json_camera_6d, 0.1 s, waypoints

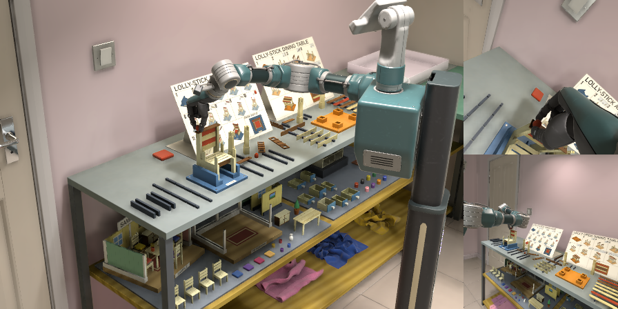R -108 -91 2141, -1 90 44, -75 -30 60, 3, tips 16 33 124, 16 58 126, 7 44 68, -10 41 61, -22 40 55. Base. Camera 1037, 1 -90 -43
{"arm": {"position": [-0.108, -0.091, 2.141], "rotation": [-0.667, 0.317, -0.674, -0.745, -0.300, 0.595], "gripper": 0.003, "thumb": [0.016, 0.033, 0.124], "index": [0.016, 0.058, 0.126], "middle": [0.007, 0.044, 0.068], "ring": [-0.010, 0.041, 0.061], "little": [-0.022, 0.040, 0.055]}, "base": [0.000, 0.000, 0.000]}

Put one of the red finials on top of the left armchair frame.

{"arm": {"position": [-0.108, -0.089, 2.142], "rotation": [-0.667, 0.323, -0.671, -0.745, -0.296, 0.598], "gripper": 0.000, "thumb": [0.016, 0.038, 0.123], "index": [0.016, 0.053, 0.124], "middle": [0.007, 0.044, 0.068], "ring": [-0.010, 0.041, 0.061], "little": [-0.022, 0.040, 0.055]}, "base": [0.000, 0.001, 0.000]}
